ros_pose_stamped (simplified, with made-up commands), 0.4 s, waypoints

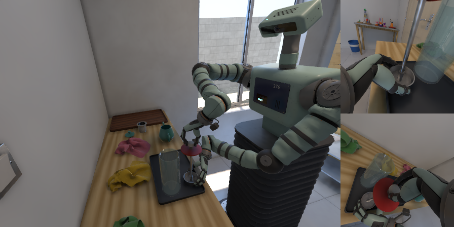R 497 50 217, 1 1 -100, 82 -57 0, 22, tips 12 21 104, 19 55 105, 3 56 105. L 493 48 25, 81 9 -58, 10 -99 0, 63, tips 12 -3 105, 17 -78 105, 3 -79 105. Base. Camera 690 563 592, -20 -90 -39, -97 24 -6
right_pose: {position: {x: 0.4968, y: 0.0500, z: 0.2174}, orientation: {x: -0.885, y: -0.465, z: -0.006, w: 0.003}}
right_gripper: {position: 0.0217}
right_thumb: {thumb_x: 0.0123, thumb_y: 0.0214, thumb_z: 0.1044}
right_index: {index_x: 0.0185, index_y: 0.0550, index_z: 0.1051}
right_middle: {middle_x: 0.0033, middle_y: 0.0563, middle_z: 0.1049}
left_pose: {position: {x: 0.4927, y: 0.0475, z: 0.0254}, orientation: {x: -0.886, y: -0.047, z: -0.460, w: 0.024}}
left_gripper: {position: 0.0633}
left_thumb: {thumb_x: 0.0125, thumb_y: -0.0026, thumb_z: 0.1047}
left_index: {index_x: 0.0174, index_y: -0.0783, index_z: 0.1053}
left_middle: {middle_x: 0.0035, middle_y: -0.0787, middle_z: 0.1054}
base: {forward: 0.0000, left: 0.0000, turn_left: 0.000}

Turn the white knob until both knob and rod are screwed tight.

right_pose: {position: {x: 0.4957, y: 0.0500, z: 0.2177}, orientation: {x: -0.885, y: -0.466, z: -0.004, w: 0.002}}
right_gripper: {position: 0.0272}
right_thumb: {thumb_x: 0.0119, thumb_y: 0.0183, thumb_z: 0.1047}
right_index: {index_x: 0.0185, index_y: 0.0579, index_z: 0.1054}
right_middle: {middle_x: 0.0032, middle_y: 0.0598, middle_z: 0.1051}
left_pose: {position: {x: 0.4926, y: 0.0463, z: 0.0253}, orientation: {x: -0.887, y: -0.043, z: -0.459, w: 0.027}}
left_gripper: {position: 0.0487}
left_thumb: {thumb_x: 0.0137, thumb_y: -0.0273, thumb_z: 0.1025}
left_index: {index_x: 0.0168, index_y: -0.0655, index_z: 0.1057}
left_middle: {middle_x: 0.0034, middle_y: -0.0682, middle_z: 0.1042}
base: {forward: 0.0000, left: 0.0001, turn_left: 0.000}
